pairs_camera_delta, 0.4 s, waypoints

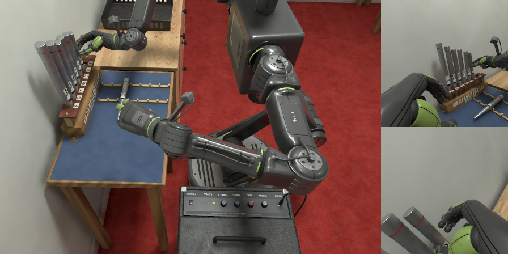R -410 -288 1134, -84 54 1, -45 -71 54, 28, tips 15 25 125, 24 68 125, 6 68 125, -10 41 63, -22 40 58. L -156 -38 873, -22 0 98, 85 49 19, 36, tips 15 -21 124, 24 -73 125, 6 -72 126, -10 -40 66, -21 -39 59. Base. Camera 1717, 1 -62 -79

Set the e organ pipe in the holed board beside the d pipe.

R: position x=+28 y=-5 z=+2 rotation rx=-5.0 ry=+7.0 rz=+0.8 grip=+1 thumb thumb_x=-1 thumb_y=+0 thumb_z=+0 index index_x=+0 index_y=+0 index_z=+0 middle middle_x=+1 middle_y=+0 middle_z=+0 ring ring_x=+0 ring_y=+0 ring_z=+1 little little_x=+0 little_y=+0 little_z=+1 | L: position x=+0 y=-1 z=+0 thumb thumb_x=+0 thumb_y=+0 thumb_z=+0 ring ring_x=+0 ring_y=+0 ring_z=+0 little little_x=+0 little_y=-1 little_z=-1
